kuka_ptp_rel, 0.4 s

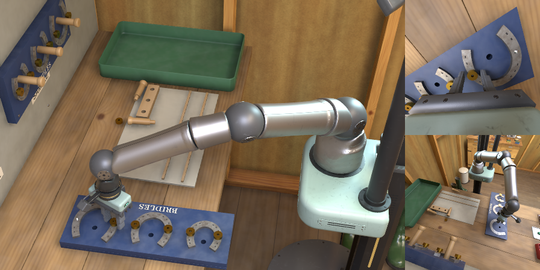R joints -45 63 -34 57 32 68 128, 634 341 52, 0 0 -100, 92 -39 0, 38. Torso joints 522. Base. Camera 193 1322 1373, 14 -71 -69, -98 -19 0

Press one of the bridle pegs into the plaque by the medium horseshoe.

PTP_REL {A1 -0.12, A2 -5.14, A3 0.24, A4 6.77, A5 -0.04, A6 -1.90, A7 -3.52}
